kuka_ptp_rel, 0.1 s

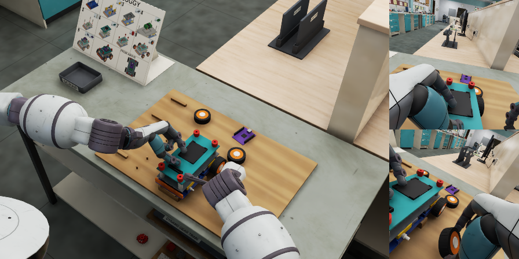R joints 135 57 -90 120 64 -63 65, 760 -146 839, 3 18 -98, 99 12 6, 33, tips 21 21 153, 21 94 154, 9 55 79. L joints 132 50 -88 125 46 -63 119, 763 25 887, 23 -62 -75, -95 -32 -3, 15, tips 22 -33 153, 23 -83 155, 9 -54 93. Torso joints 198. Base. Camera 111 -545 1905, 54 42 -72, 61 -79 0

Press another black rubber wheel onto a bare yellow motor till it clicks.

R: PTP_REL {A1 -1.78, A2 1.65, A3 0.75, A4 0.43, A5 1.45, A6 4.76, A7 2.75}
R: GRIP(17.8)
L: GRIP(20.1)
